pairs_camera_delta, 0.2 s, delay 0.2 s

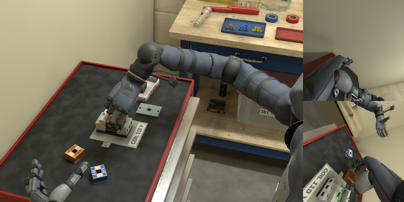R -106 57 1269, -43 62 65, -28 59 -76, 35, tips 15 21 124, 24 71 125, 6 71 125, -10 41 57, -22 41 52. L -196 139 900, 18 -72 67, 95 -3 -30, 96, tips 15 12 123, 21 -106 124, 4 -106 125, -13 -107 122, -28 -104 102. Camera 918, 0 -79 -61

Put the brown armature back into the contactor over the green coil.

R: position x=-12 y=-31 z=+47 rotation rx=+0.0 ry=+0.0 rz=-0.1 grip=-15 thumb thumb_x=+1 thumb_y=+20 thumb_z=-5 index index_x=-1 index_y=-9 index_z=-2 middle middle_x=+0 middle_y=-9 middle_z=-3 ring ring_x=-1 ring_y=+1 ring_z=-1 little little_x=+0 little_y=+0 little_z=+0 | L: position x=+0 y=+0 z=+0
